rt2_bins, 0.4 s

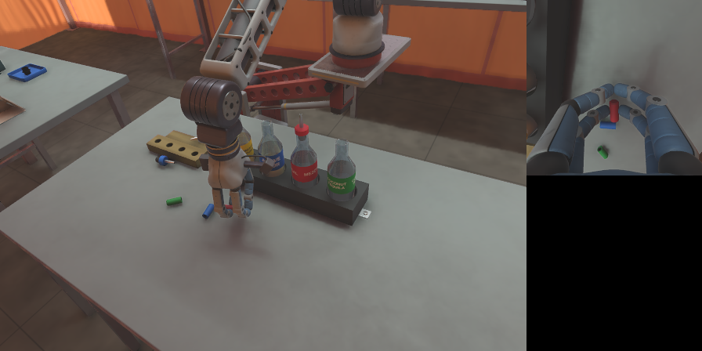R 409 -723 48, 0 0 -100, 41 -91 0, 0, tips 18 -7 145, 18 7 145, -18 13 146, -18 -14 146. Base. Camera 826 -1050 582, -53 53 -66, 77 62 -13

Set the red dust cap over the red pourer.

0 125 130 153 121 124 112 255 128 128 129 128 128 128 128 128 128 128 128 128 128 128 128
